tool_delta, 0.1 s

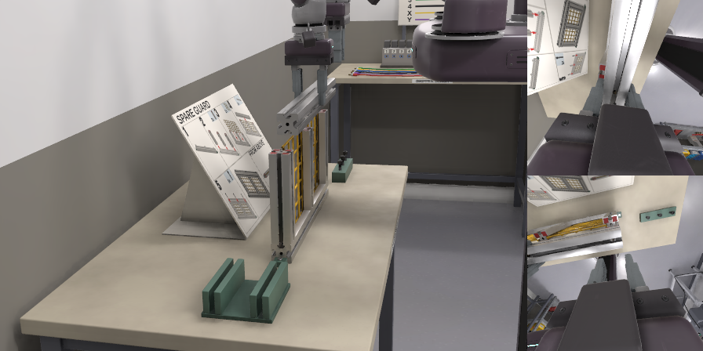R 165 190 1637, 0 100 0, 25 0 97, 36. L 90 255 1449, 0 100 -1, 97 -1 -25, 40. Base. Camera 537, -1 28 96, 100 3 0

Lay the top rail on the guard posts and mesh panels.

R500500500 L499483504501500500490 B500500500
